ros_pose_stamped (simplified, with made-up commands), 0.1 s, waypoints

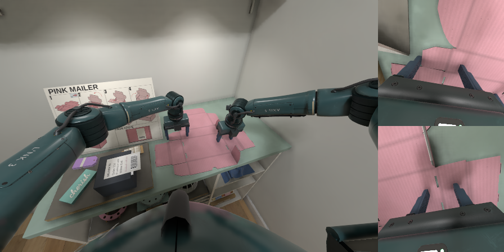R 524 -214 16, 17 3 -99, 18 -98 0, 60. L 561 24 15, 0 0 -100, 17 -99 0, 91. Base. Camera 110 -5 494, 73 -5 -68, -7 -100 0
right_pose: {position: {x: 0.5244, y: -0.2137, z: 0.0161}, orientation: {x: -0.992, y: -0.088, z: -0.086, w: 0.008}}
right_gripper: {position: 0.0596}
left_pose: {position: {x: 0.5605, y: 0.0244, z: 0.0154}, orientation: {x: -0.996, y: -0.084, z: -0.002, w: 0.000}}
left_gripper: {position: 0.0909}
base: {forward: 0.0000, left: 0.0000, turn_left: 0.000}

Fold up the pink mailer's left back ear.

right_pose: {position: {x: 0.5247, y: -0.2133, z: 0.0043}, orientation: {x: -0.992, y: -0.090, z: -0.085, w: 0.009}}
right_gripper: {position: 0.0597}
left_pose: {position: {x: 0.5612, y: 0.0125, z: 0.0326}, orientation: {x: -0.996, y: -0.085, z: -0.001, w: 0.015}}
left_gripper: {position: 0.0895}
base: {forward: -0.0004, left: -0.0005, turn_left: 0.000}
